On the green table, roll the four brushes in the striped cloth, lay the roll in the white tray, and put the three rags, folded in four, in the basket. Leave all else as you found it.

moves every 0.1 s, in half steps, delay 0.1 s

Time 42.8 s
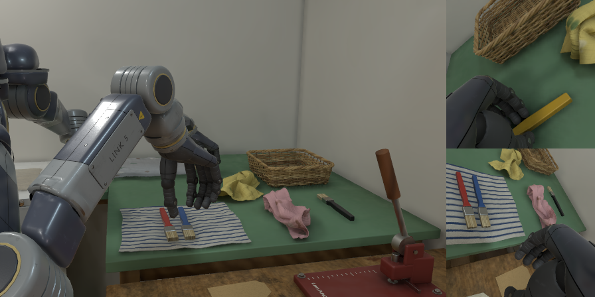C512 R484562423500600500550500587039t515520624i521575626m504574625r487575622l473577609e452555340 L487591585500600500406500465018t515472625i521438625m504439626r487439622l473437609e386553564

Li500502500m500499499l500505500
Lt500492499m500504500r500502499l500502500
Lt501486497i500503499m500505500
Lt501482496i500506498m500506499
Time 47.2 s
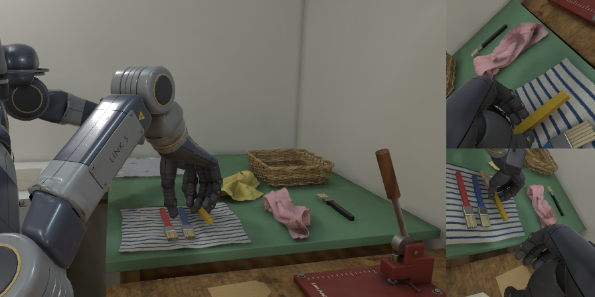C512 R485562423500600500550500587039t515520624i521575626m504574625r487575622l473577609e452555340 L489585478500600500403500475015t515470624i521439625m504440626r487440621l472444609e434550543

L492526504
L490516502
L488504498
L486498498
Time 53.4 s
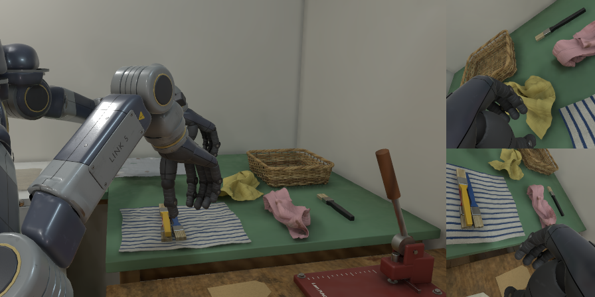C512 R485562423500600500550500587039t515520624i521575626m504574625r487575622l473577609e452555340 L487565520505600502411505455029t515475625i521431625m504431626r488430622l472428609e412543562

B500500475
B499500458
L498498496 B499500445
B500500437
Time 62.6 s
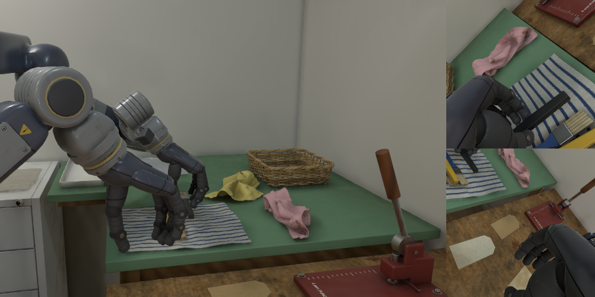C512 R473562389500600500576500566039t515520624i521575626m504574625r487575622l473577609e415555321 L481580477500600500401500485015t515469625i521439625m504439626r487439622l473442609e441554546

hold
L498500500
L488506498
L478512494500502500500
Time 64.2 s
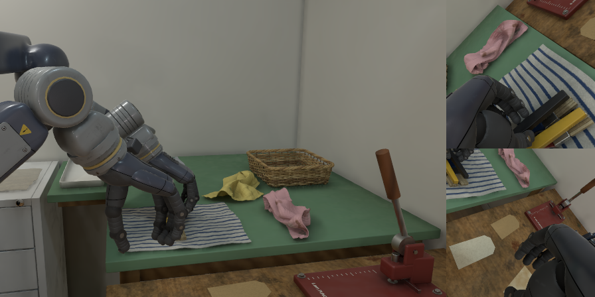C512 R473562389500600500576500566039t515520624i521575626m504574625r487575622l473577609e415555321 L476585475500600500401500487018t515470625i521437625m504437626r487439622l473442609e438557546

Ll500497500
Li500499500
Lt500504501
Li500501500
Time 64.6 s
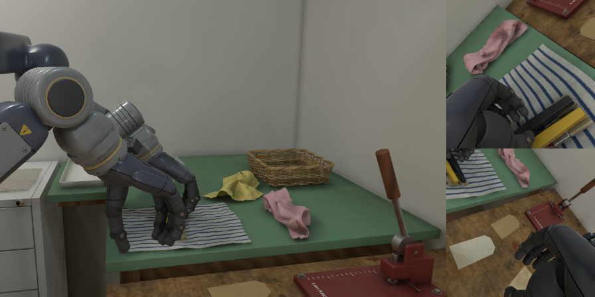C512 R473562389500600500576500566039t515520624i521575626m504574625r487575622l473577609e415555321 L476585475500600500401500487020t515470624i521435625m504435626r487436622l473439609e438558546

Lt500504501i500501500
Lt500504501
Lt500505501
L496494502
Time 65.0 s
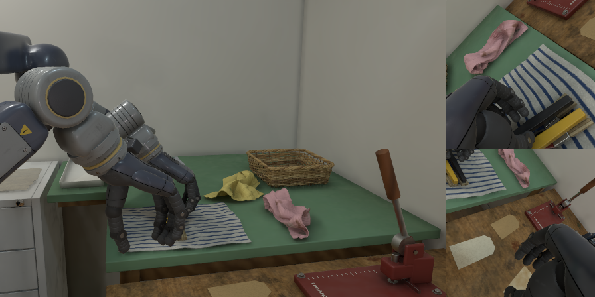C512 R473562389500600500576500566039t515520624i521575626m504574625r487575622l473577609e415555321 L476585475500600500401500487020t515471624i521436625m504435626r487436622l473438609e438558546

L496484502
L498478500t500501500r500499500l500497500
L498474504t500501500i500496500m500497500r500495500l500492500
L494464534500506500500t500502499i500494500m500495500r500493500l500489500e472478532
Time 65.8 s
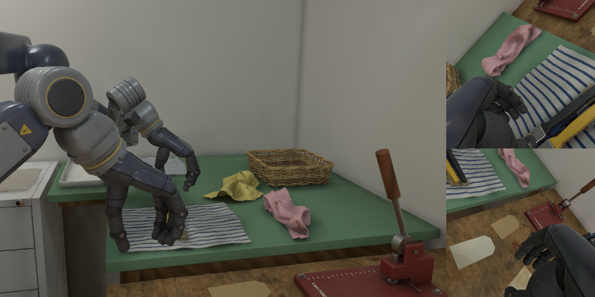C512 R473562389500600500575500566039t515520624i521575626m504574625r487575622l473577609e415555321 L474572489500600500400500496032t515477624i521430625m504430626r487429622l473427609e426553554

hold
hold
hold
L498498500
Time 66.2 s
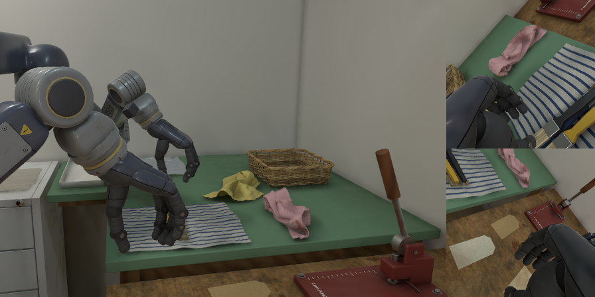C512 R473562389500600500576500566039t515520624i521575626m504574625r487575622l473577609e415555321 L473569492500600500400501498032t515477624i521430625m504430626r487429622l473427609e419552557

hold
B498500504
L498500500 B493499517
B485497534
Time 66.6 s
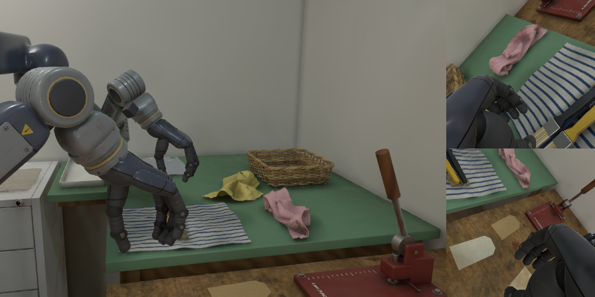C512 R473562390500600500575500566039t515520624i521575626m504574625r487575622l473577609e415555321 L472569493500600500400500497032t515477624i521430625m504430626r487429622l473427609e418552557

B478495549
B473495559
B471494564
B472494563
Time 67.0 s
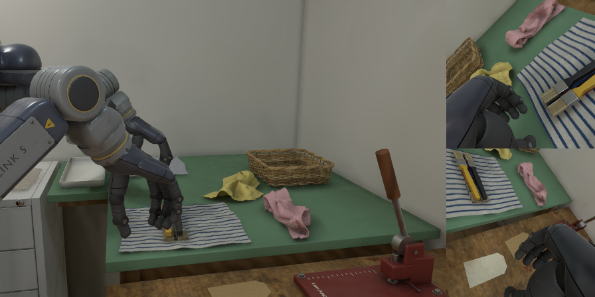C512 R469562404500600500564500577039t515520624i521575626m504574625r487575622l473577609e422555326 L452569506501600500402501482032t515477624i521430625m504430626r487429622l473427609e393552561

B475495557
B480496547
B486497532
B494499514
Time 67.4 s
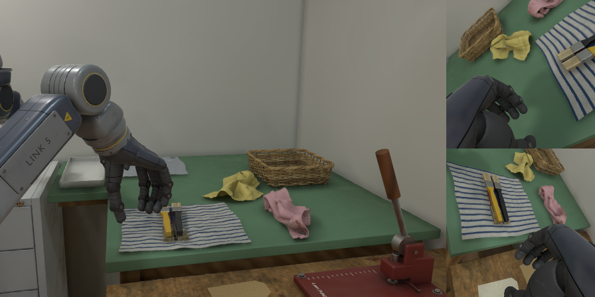C512 R464562418500600500551500586039t515520624i521575626m504574625r487575622l473577609e430555334 L430569516501600500406501466032t515477624i521430625m504430626r487429622l473427609e361552560

hold
hold
hold
hold
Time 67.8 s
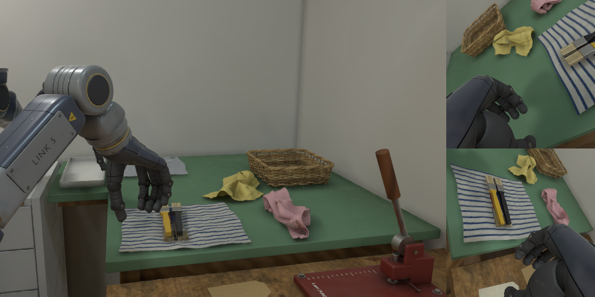C512 R464562419500600500550500587039t515520624i521575626m504574625r487575622l473577609e431555335 L430570516500600500406500465032t515477624i521430625m504430626r487429622l473427609e356552559

hold
hold
hold
hold
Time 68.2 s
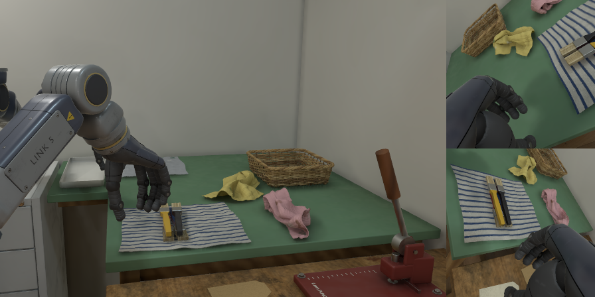C512 R463562419500600500550500587039t515520624i521575626m504574625r487575622l473577609e431555335 L429569516500600500406501465032t515477624i521430625m504430626r487429622l473427609e356552559

R498496500 L498496500
R498482500e500484500 L498482500e500484500
R498466498e500466500 L498466498e500466500
R498454498e502456500 L498454498e502456500
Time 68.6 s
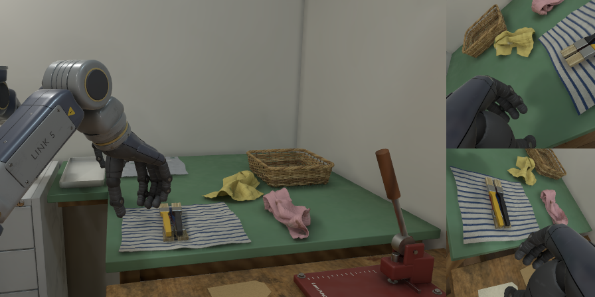C512 R463558419500600500550500587039t515520624i521575626m504574625r487575622l473577609e431551335 L429565516500600500406500465032t515477624i521430625m504430626r487429622l473427609e356549559

R496450500e504454500 L498450498e506454502
R498450500e504454500 L498450500e506454502
R498460500e500460500 L498460500e500460500
R498476500e494474500 L498476500e492472496
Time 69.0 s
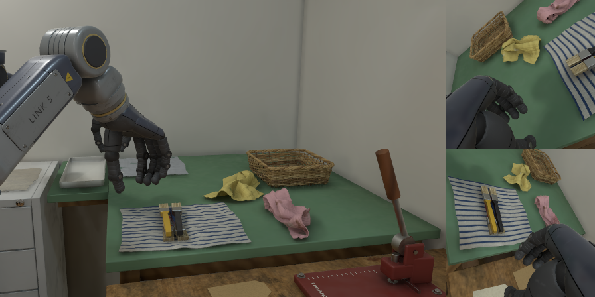C512 R463548419500600500550500587039t515520624i521575626m504574625r487575622l473577609e432541335 L429555516500600500406500465032t515477624i521430625m504430626r487429622l473427609e357539560

hold
hold
hold
hold
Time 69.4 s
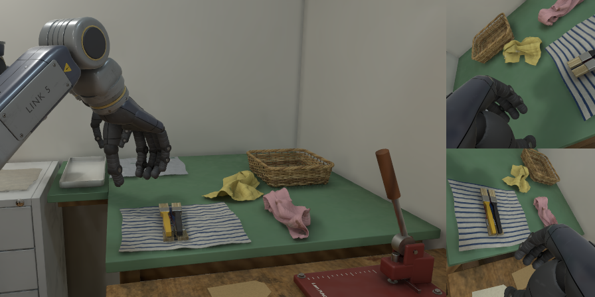C512 R463547419500600500550500587039t515520624i521575626m504574625r487575622l473577609e431540335 L429555516500600500406500465032t515477624i521430625m504430626r487429622l473427609e356538559

hold
R492528528500514500500t500505500i500494500m500495500r500495500l500495500 L512520478500510500500t500498500i500501500m500501499r500503500l500503500
R486558558500528500500 L526544458500522500500t501493499i500504499m500503499
R484570572500532500500t500505500i500494500m500495500r500495500l500495500 L534554452500526500500t500498500i500501500m500501500
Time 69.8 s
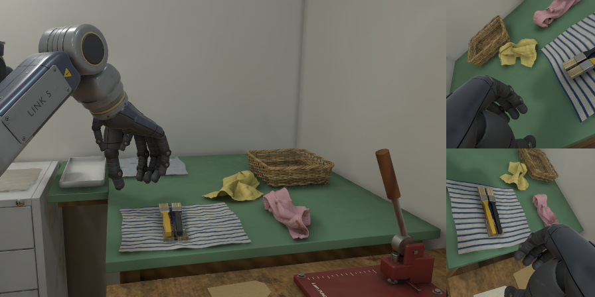C512 R462551423500600500556500583035t515522624i521572626m504572625r487573622l473575609e432541336 L431558513500600500405500470030t515476624i521430625m504431625r487431622l473428609e357538559

R484570570500532498500t500502500i500498500m500499500r500496500l500497500 L532554452500526500500t500494499i500503500m500502500
R482570570500532498500t501506499i500496499m500498499 L532552452500526500500t500501500i500500501e524522490
R482568568500534500500t500501500i500498500m500499500 L530550452500526498500t500497500i500502500e524516490
R484568568500534500500t500505499i500496499m500498500l500499500 L530552450498526498500t500502501i500499500e524516488
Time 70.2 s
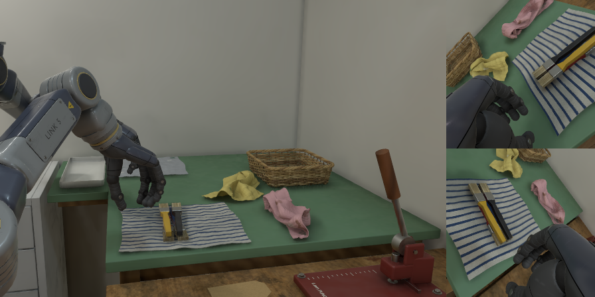C512 R458569440499600500576501565024t515528624i521566625m504568625r487568622l472571609e439550351 L440571502500600501400500492024t515472624i521433626m504433625r487432622l473430609e364545556

R486564564500530498500t499500500i500499500m500500501 L530548454498524500500t500502501
R490540540502518498500t500499500i500502500m500499500 L518530472500514500500i500499500
R496512512502508498500
Rt500498501
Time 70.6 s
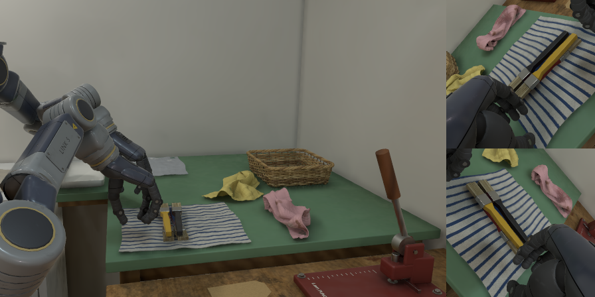C512 R457578449500600500585500553025t515527624i521567625m504567625r487568622l472570609e441555361 L444578496499600500400499503026t515473625i521432625m504433625r487432622l473430609e368547554

hold
hold
hold
L500498500
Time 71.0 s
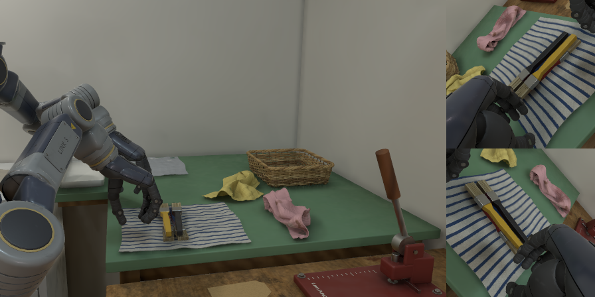C512 R456578449500600500585499553026t515526625i521568625m504567625r487568622l472570609e441555361 L444578495500600500400500503026t515473625i521432625m504433625r487432622l473430609e368547554

R502498498 L502498498
hold
hold
hold
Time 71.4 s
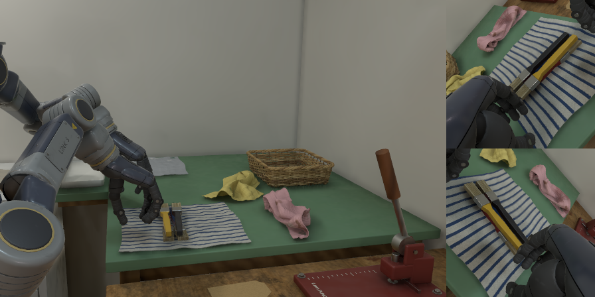C512 R457578449500600500585500553026t515526625i521568625m504567625r487568622l472570609e441555361 L444578495500600500400500503026t515473625i521432625m504433625r487432622l473430609e368547554

R496518502 L498518498
R492538504 L496538494
R490546506e484514494 L496546492
R492542506 L498542494
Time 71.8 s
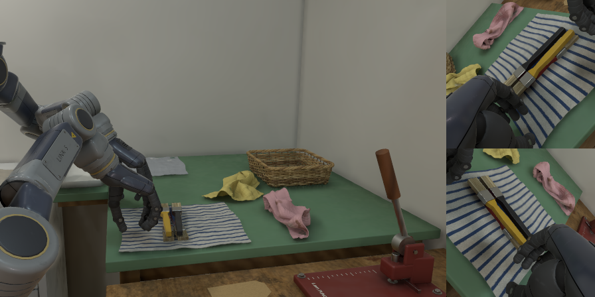C512 R456583450500600500585500553026t515526625i521568625m504567625r487568622l472570609e439557361 L444583495500600500400500503026t515473625i521432625m504433625r487432622l473430609e367549553

R496530502 L498530496
R496516500 L498516498
R498510498 L498510498
R498510498 L498510500
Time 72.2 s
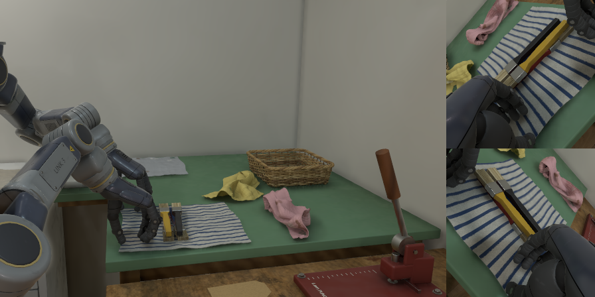C512 R455589450500600500585500553026t515526625i521568625m504567625r487568622l472570609e437559360 L444589494500600500400500503026t515473625i521432625m504433625r487432622l473430609e364552551

R498510498 L498510500
R500508500 L500508498
R500504500 L500504498
hold
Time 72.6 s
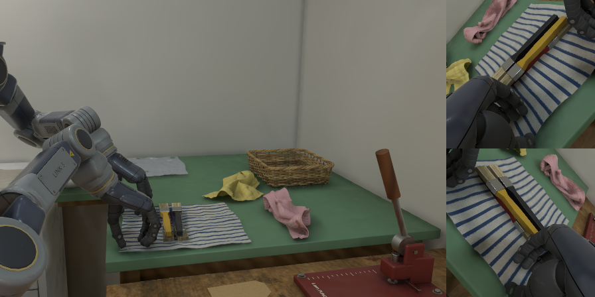C512 R455591450500600500585499553026t515526625i521568625m504567625r487568622l472570609e436559359 L444591494500600500400500503026t515474625i521433625m504433625r487432622l473430609e363553551

hold
Rt500506500i500495500m500495500r500495500l500495500 Lt500494500i500505500m500505500r500506500l500505500
hold
Rt500506500i500495500m500495500r500495500l500495500 Li500505500r500506500l500505500
Rt500506500i500495500m500495500r500495500l500495500 Lt500495500i500506500m500505500r500506500l500505500
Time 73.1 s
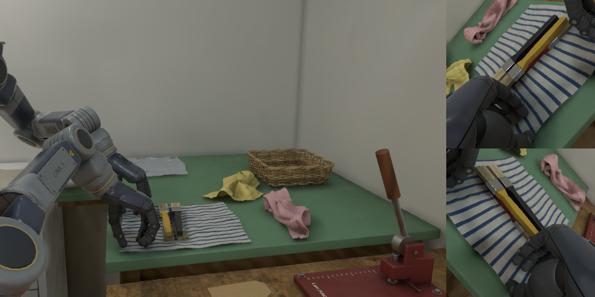C512 R455591450500600500585500553018t515530625i521563625m504563625r487563622l472566609e436559359 L444591494500600500400500503017t515469625i521436626m504437625r487437622l473434609e363553551

Rt500506500i500495500m500495500r500495500l500495500 Lt500495500i500506500m500505500r500506500l500506500
Rt501506499i500495500m500495500r500495500l500495500 Lt500495500i500507500m500505500r500506500l500506500
Rt501507499i500495500m500495500r500495500l500494500 Lt500495499i500507499m500505500r500506500l500506500
Rt500506500i500495500m500495500r500495500l500494500 Lt500495500i500508499m500505500r500506500l500506500
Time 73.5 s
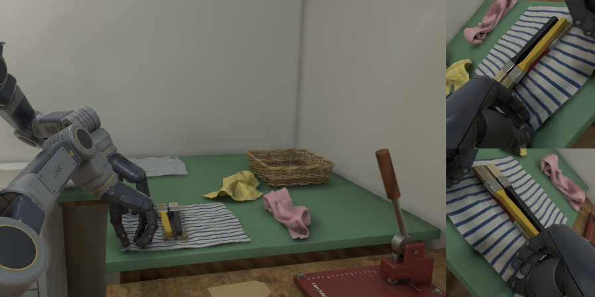C512 R455591450500600500585500553007t515535625i521558625m504557625r487558622l472560609e436559359 L444591494500600500400500503007t515464625i521441626m504443625r487444622l472441609e363553551

Ri500494500m500495500r500494500l500494500 Lt500495500i500507499m500505500r500506499l500506500
R498502498t500505500i500494500m500494500r500494500l501494500 Lt500496500i500506499m500505500r500506499l500506500
Rt500508499i500494499m500493499r500494500l501494500 Lt500494500i500507499m500505500l500505500
Ri500494498m500495499r500495500 Lt500493500m500506500
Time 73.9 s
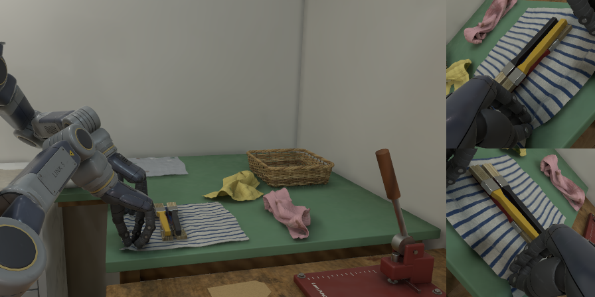C512 R455591450501600501585499553000t515539626i521552626m504552626r487550622l472551610e436559359 L444591494500600500400500503000t515461625i522446626m504449626r487452621l472449610e363553551

Rt501518493i499490496m501495497 Li499502499
Rt503532485i498482492m501491495 Lt501482493i498512496m501506497
Rt505542476i497476489m501488493 Lt503465484i497521491m501511494
Rt507535479 Lt505454475i497527487m502514492
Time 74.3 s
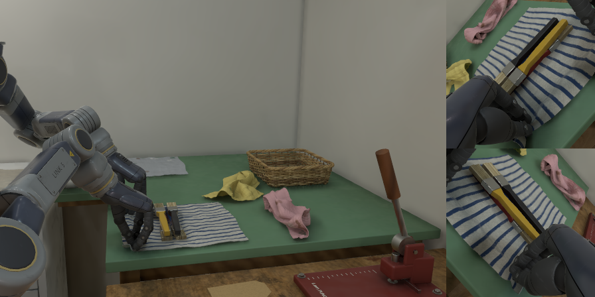C512 R455591450500600500585499553000t513546623i520551626m504549625r487547622l473549609e436559359 L444591494500600500400500503000t515460626i521447626m504451626r487453621l472451610e364553551

hold
Lt506455476m503511494
Rt508533481 Li496523488
hold
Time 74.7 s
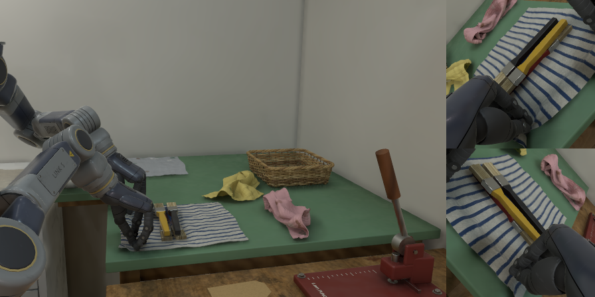C512 R455591450500600500585499553000t512549622i521548625m502549625r487547622l473549609e436559359 L444591494500600500400500503000t514457625i522451625m503452625r487453621l472451610e364553551

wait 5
R500496500t508530482i498482490m503491495r500502500l499501500 L500498502
R500492500t505512493i499495497m502501498r500508500l500506500 L500492502
R500490500t503484502i501516502m501515501r499519502l498517501 L500488500
R500490500t503475503i500523501m500519501r500523500l499524500 L500484498
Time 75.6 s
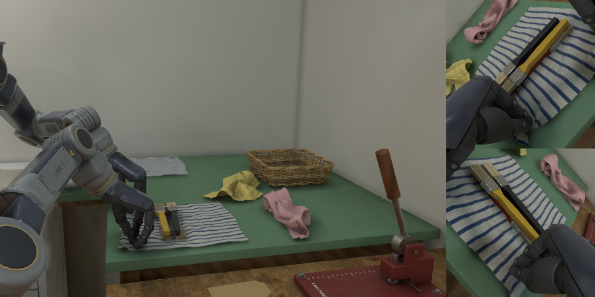C512 R456591450500600500585500553000t512550622i521549625m503551625r487549622l472550609e436559360 L444590494500600500400500503000t514456625i522451625m503452626r487453621l472451610e364552551

R500490500t503474503m500514501r501518500l500517500 L500484498
R500490500t501482501i500513499m501512500r501510498 L502486500
Ri500505499l501505499 L500492500
R500498500
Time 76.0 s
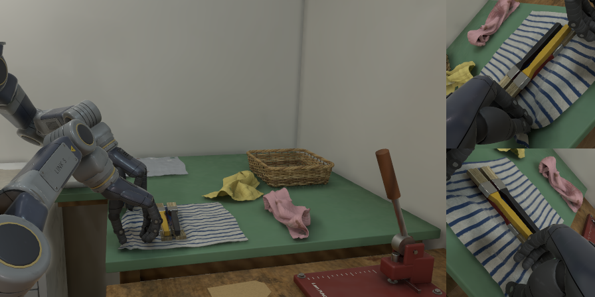C512 R456589451500600500585499553031t515524625i521571626m503569626r487572622l472572610e437559360 L445587494500600500400500503000t514456625i522451625m503452626r487453621l472451610e365552551

R500500502500500498500t500498500r500501500
hold
R500500502502500498500
hold
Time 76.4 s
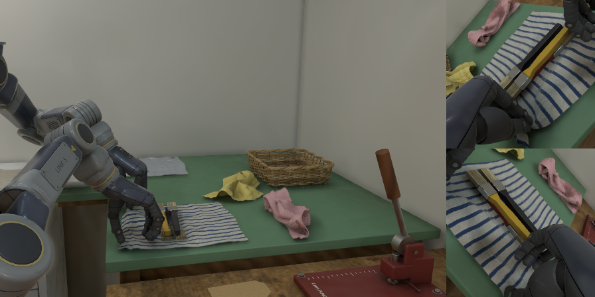C512 R456589451501600500585499553038t515521625i521573625m504574626r487574621l472576609e437559361 L445587494500600500400500503000t514456625i522451625m503452626r487453621l472451610e365552551

R500498502502500496500
R500498502
hold
hold
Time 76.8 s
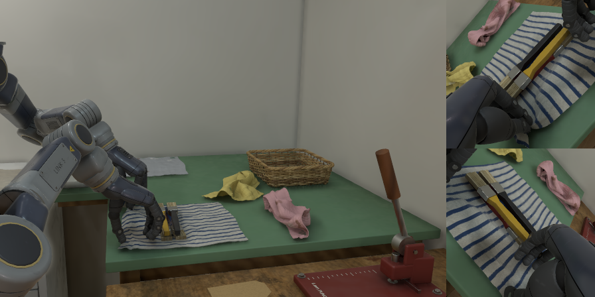C512 R457589452503600502585496553038t515520625i521573625m504574626r487574621l472576609e437559361 L445587494500600500400500503000t514456625i522451625m503452626r487453621l472451610e365552551

hold
hold
R498500498 L498498498
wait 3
R498504500t500501500i500499500m500499500r500499500l500499500
R498506500
R498508500
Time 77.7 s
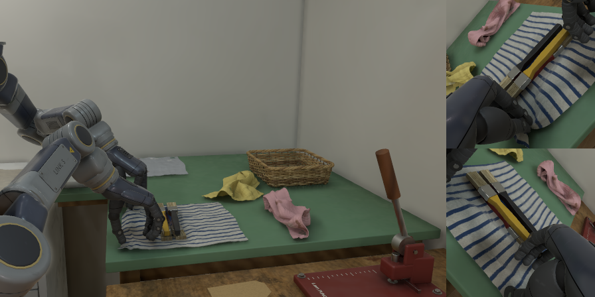C512 R457589452503600502585496553037t515521625i521573625m504573626r487573621l472575609e437559360 L445587494500600500400500503000t514456625i522451625m503452626r487453621l472451610e365552551

R498508500502500498500
R500508500
R498508502
hold
